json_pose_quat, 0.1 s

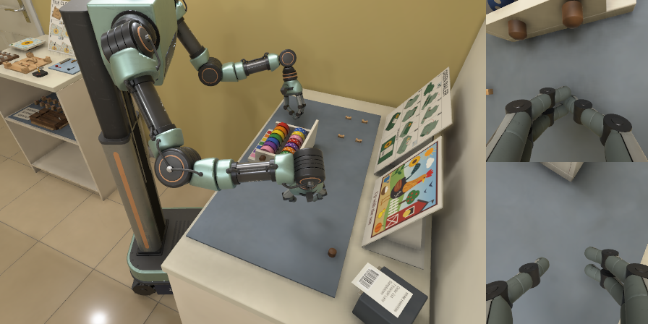R 536 -387 88, 13 43 -89, 98 8 18, 42, tips 0 -30 146, 12 29 147, -12 29 147. L 587 116 49, 18 -39 -90, -77 52 -38, 0, tips 0 5 145, 12 -4 146, -12 -5 146. Base. Camera 345 -1027 782, 1 76 -66, 100 -2 0
{"right": {"position": [0.536, -0.387, 0.088], "rotation": [0.096, -0.644, -0.729, -0.211], "gripper": 0.042, "thumb": [0.000, -0.030, 0.146], "index": [0.012, 0.029, 0.147], "middle": [-0.012, 0.029, 0.147]}, "left": {"position": [0.587, 0.116, 0.049], "rotation": [0.008, 0.438, -0.872, 0.220], "gripper": 0.000, "thumb": [0.000, 0.005, 0.145], "index": [0.012, -0.004, 0.146], "middle": [-0.012, -0.005, 0.146]}, "base": [0.000, 0.000, 0.000]}

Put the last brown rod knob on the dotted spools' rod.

{"right": {"position": [0.560, -0.437, 0.089], "rotation": [0.033, -0.601, -0.789, -0.120]}, "left": {"rotation": [0.009, 0.438, -0.872, 0.220], "thumb": [0.000, 0.002, 0.144], "index": [0.012, -0.002, 0.145], "middle": [-0.012, -0.003, 0.146]}}
